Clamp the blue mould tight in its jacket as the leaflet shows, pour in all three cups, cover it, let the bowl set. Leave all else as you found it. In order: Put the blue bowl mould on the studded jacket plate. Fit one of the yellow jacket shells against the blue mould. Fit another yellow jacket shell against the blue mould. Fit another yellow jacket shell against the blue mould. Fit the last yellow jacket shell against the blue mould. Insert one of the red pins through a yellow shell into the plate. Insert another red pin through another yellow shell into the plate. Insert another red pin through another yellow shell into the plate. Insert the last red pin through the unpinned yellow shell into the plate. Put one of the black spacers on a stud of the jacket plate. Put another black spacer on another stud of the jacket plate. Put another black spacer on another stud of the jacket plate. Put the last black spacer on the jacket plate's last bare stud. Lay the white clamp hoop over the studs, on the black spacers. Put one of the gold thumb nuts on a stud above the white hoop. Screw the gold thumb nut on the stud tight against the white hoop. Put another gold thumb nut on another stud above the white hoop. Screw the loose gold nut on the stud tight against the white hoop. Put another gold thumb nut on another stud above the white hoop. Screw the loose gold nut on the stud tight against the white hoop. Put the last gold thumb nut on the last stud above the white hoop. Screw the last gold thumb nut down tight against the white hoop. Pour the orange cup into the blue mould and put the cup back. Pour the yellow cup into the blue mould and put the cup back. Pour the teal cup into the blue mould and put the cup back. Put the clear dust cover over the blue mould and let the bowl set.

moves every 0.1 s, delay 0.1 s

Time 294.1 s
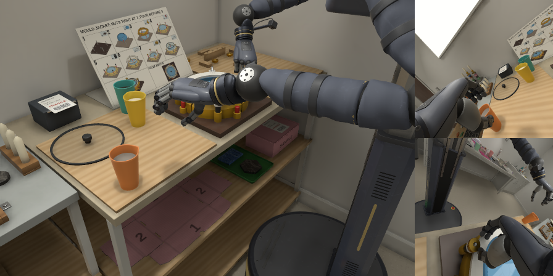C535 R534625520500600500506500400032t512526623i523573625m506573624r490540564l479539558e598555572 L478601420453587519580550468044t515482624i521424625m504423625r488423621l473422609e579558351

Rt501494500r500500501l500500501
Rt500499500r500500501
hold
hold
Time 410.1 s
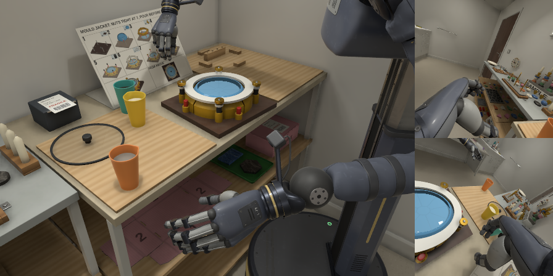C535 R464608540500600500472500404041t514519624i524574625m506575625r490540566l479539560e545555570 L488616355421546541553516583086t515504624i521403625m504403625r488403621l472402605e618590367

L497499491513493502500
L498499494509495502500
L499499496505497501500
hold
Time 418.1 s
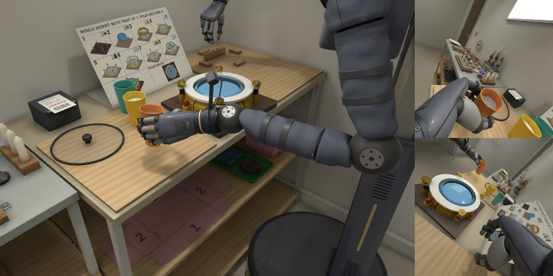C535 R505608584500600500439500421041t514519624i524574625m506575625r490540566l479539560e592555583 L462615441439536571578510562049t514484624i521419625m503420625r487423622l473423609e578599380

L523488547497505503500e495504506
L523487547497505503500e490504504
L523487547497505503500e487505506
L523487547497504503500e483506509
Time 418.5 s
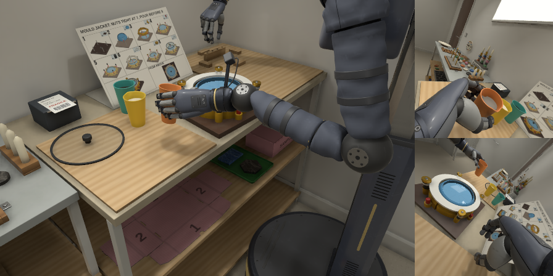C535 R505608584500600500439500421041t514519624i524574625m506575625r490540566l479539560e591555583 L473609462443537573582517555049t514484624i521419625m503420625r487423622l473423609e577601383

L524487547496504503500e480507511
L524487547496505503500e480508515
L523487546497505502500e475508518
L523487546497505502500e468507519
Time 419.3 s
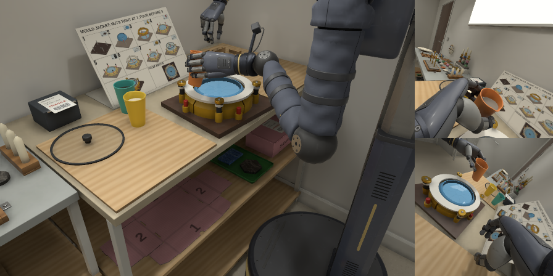C535 R505608584500600500439500421041t514519624i524574625m506575625r490540566l479539560e592555583 L492599501448540575585528544049t515484624i520420625m503421625r487423622l473423609e556607398

L507496513499502500500
hold
L501499500
hold
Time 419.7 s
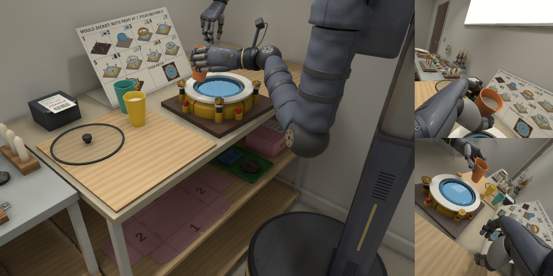C535 R505608584500600500439500421041t514519624i524574625m506575625r490540566l479539560e592555583 L494598506450541576586529541049t515484624i520420625m503421625r487423622l472424609e553607403

hold
hold
hold
hold
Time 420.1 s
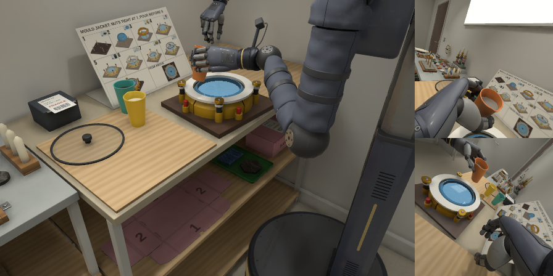C535 R505608584500600500439500421041t514519624i524574625m506575625r490540566l479539560e591555583 L494598506450541576586529541049t515484624i520420625m503421625r487423622l472424609e553607403

hold
hold
hold
hold
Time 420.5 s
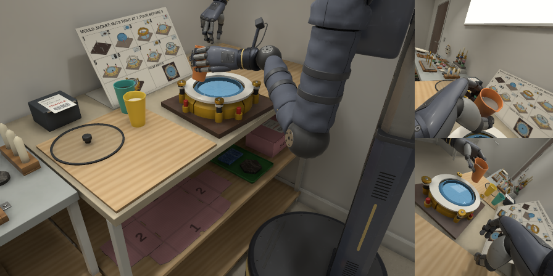C535 R505608584500600500439500421041t514519624i524574625m506575625r490540566l479539560e591555583 L494598506450541576586529541049t514484624i520420625m503421625r487423622l472424609e553607403

hold
hold
L500498499495500506500
L500498499491500510500
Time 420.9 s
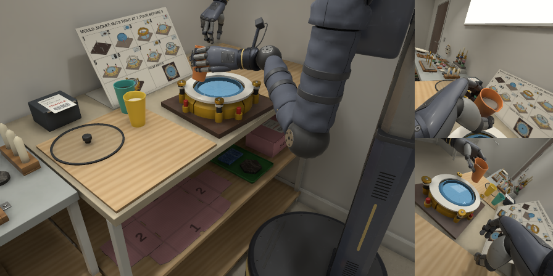C535 R505608584500600500439500421041t514519624i524574625m506575625r490540566l479539560e591555583 L494598506449541576586530541049t514484624i520420625m503421625r487423622l472424609e553607403

L500498499489500512500
L500499499489500512500
L500499500489500512500
L501500500489500511500
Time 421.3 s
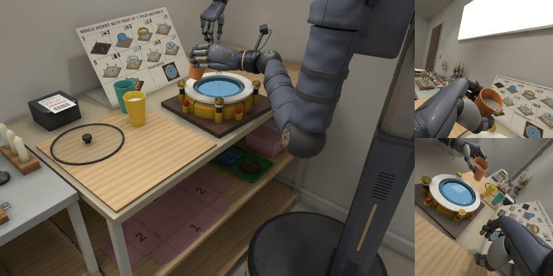C535 R505608584500600500439500421041t514519624i524574625m506575625r490540566l479539560e591555583 L494598505442543569579552534049t515484624i520420625m503421625r487423622l472424609e551607403

L501501500489500511500
L501502500489500512500
L502503501489500512500e490499499
L502503501489500512500
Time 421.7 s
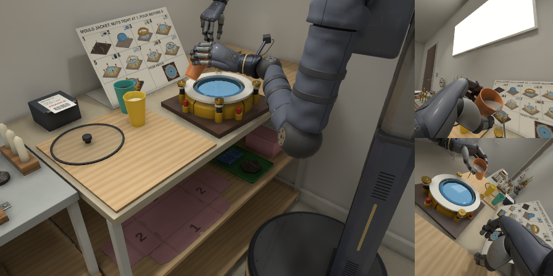C535 R505608584500600500439500421041t514519624i524574625m506575625r490540566l479539560e591555583 L494599505434543561568569524049t515484624i520420625m503421625r487423622l472424609e549606402

L502504502489500512500
L502505502489500512500
L503506502489500511500
L503506502489500511500
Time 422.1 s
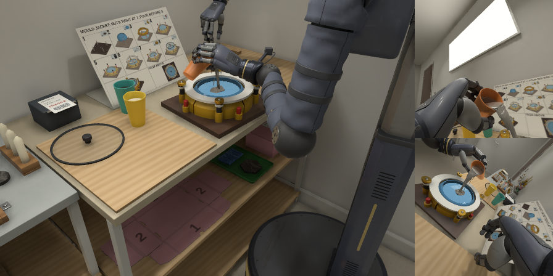C535 R505608584500600500439500421041t514519624i524574625m506575625r490540566l479539560e592555583 L494601506427541555556582513049t515484624i520420625m503421625r487423622l472424609e545606402

L503506502489500512500
L504507503489500512500
L504508503489500511500
L504509503489500511500
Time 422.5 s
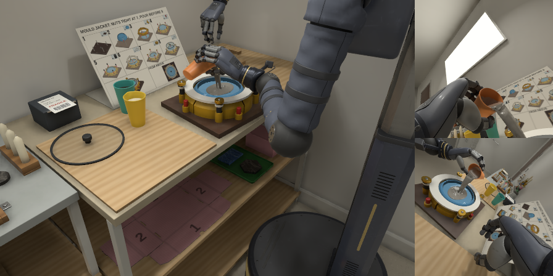C535 R505608584500600500439500421041t514519624i524574625m506575625r490540566l479539560e592555583 L495604507419535547538592497049t515484624i520419625m503421625r487423622l472424609e543606402

L504510503489500512500
L504509504489500512500
L505505504489500511500
L505501504489500511500
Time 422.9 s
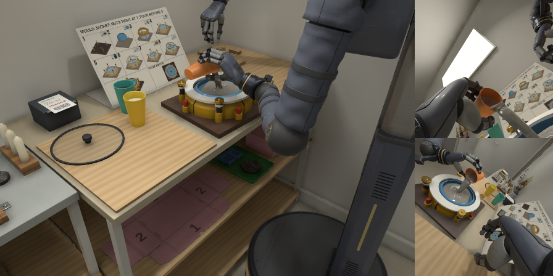C535 R505608584500600500439500421041t514519624i524574625m506575625r490540566l479539560e592555583 L497608508414528542522596481049t515484624i520419625m504421625r487423622l472424609e541605403

L505500504488501512500
L505498504488501512500
L505497504489500511500
L504498505490500511500
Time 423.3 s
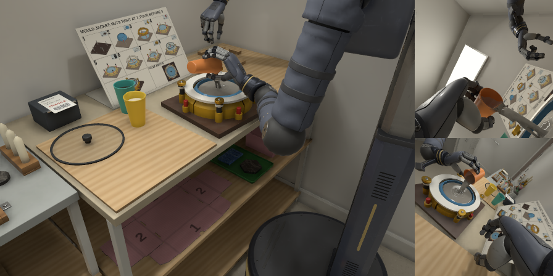C535 R505608584500600500439500421041t514519624i524574625m506575625r490540566l479539560e592555583 L499607510410519538505593464049t515484624i521419625m504421625r487423622l472424609e539605403

L503499504492500509500
L503499502494500506500
L502500501
L501500500499500501500
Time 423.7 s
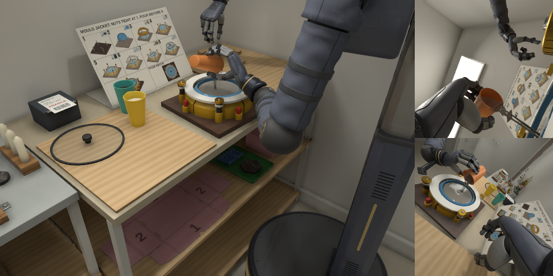C535 R505608584500600500439500421041t514519624i524574625m506575625r490540566l479539560e592555583 L500606512408512536494589454049t515484624i521419625m504421625r487423622l472424609e538605403

L500500500499500501500
hold
L500499500499500501500
L501499500
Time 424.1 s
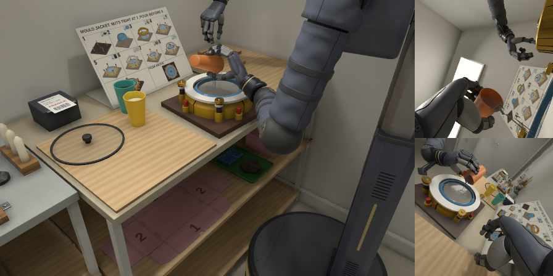C535 R505608584500600500439500421041t514519624i524574625m506575625r490540566l479539560e592555583 L500606512408512536493588453049t515484624i521419625m504421625r487423622l472424609e538604403

hold
L501500500499500501500
hold
L500500500499500501500
